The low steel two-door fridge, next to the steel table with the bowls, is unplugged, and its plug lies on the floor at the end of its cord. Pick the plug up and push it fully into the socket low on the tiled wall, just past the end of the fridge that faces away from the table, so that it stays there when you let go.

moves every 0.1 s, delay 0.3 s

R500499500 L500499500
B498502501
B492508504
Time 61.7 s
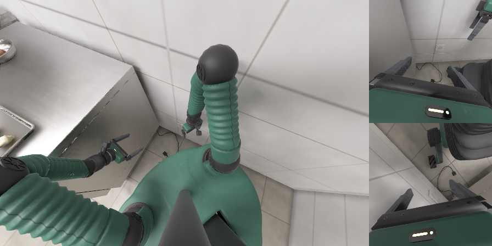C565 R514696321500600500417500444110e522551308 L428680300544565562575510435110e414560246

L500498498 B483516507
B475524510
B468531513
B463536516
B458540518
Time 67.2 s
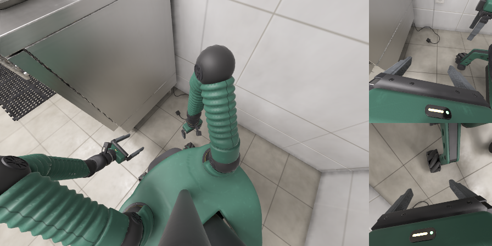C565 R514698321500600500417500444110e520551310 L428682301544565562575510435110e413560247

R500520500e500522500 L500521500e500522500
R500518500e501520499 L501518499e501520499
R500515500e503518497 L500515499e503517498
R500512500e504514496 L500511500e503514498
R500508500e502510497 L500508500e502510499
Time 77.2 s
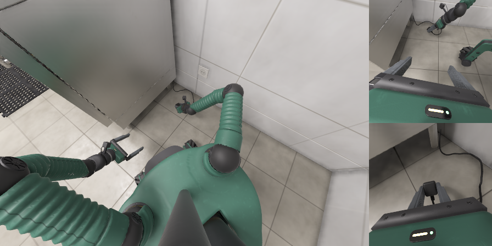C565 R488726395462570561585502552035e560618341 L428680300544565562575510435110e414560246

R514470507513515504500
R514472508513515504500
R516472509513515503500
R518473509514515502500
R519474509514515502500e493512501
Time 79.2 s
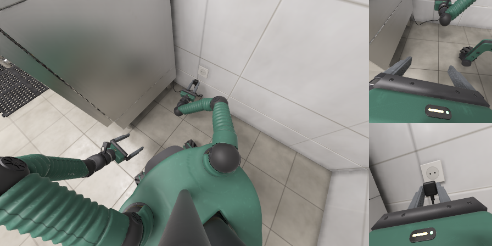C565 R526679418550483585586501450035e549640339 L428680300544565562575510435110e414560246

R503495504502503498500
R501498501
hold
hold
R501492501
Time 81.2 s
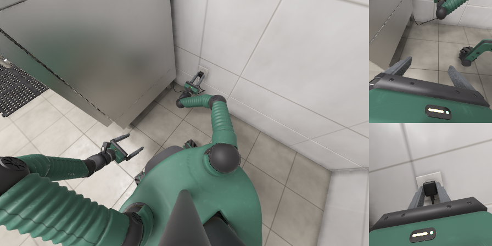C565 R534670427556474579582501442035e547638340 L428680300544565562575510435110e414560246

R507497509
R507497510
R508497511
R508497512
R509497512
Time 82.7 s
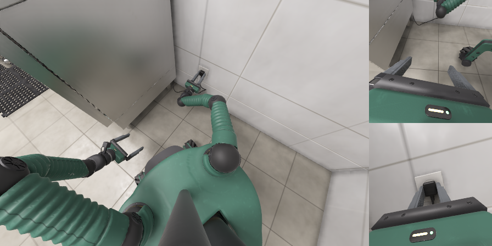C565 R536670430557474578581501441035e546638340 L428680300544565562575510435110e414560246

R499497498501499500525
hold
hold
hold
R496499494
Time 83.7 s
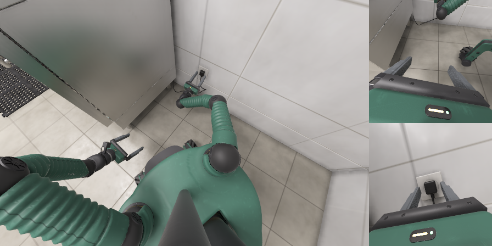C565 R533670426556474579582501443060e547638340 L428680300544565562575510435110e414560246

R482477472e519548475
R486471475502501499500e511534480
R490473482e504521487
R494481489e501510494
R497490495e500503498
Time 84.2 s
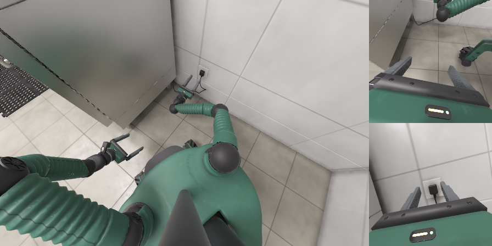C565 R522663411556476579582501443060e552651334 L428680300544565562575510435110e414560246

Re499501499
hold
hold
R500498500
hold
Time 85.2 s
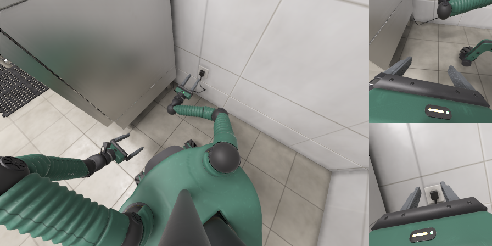C565 R520657407556474579582501442060e554656331 L428680300544565562575510435110e414560246

hold
hold
hold
hold
hold
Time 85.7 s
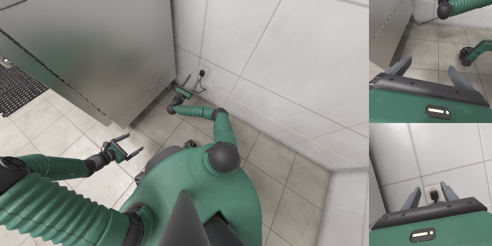C565 R520657407556474579582501442060e554656331 L428680300544565562575510435110e414560246

hold
hold
hold
hold
hold
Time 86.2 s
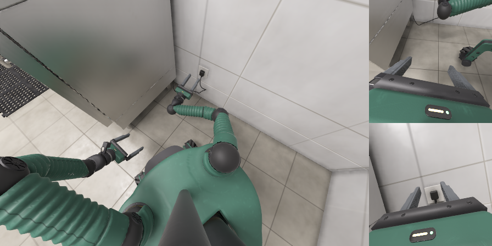C565 R520657407556474579582501442060e554656331 L428680300544565562575510435110e414560246

done
